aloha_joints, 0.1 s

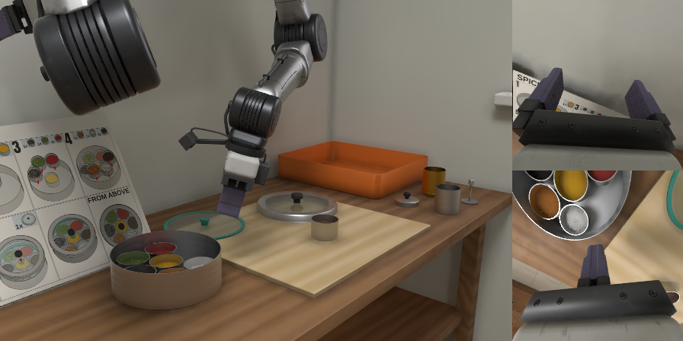R joints 5 35 -111 109 -22 -69 -106, -11 -103 130, 19 18 -96, 63 -77 -2, 0. L joints -32 4 -44 137 -73 -55 -122, 281 80 441, 95 14 -27, 18 -98 12, 94. Torso joints 738. Base. Camera -601 572 429, 60 -76 -25, -79 -62 0
[-0.564, 0.071, -0.770, 2.399, -1.272, -0.952, -2.122, 1.00, 0.090, 0.604, -1.931, 1.905, -0.381, -1.204, -1.846, 0.00, 0.738, 0.000, 0.000, 0.000]

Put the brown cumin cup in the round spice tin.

[-0.564, 0.070, -0.770, 2.399, -1.273, -0.952, -2.122, 1.00, 0.035, 0.732, -1.936, 1.890, -0.648, -1.082, -1.653, 0.00, 0.738, 0.000, 0.000, 0.000]
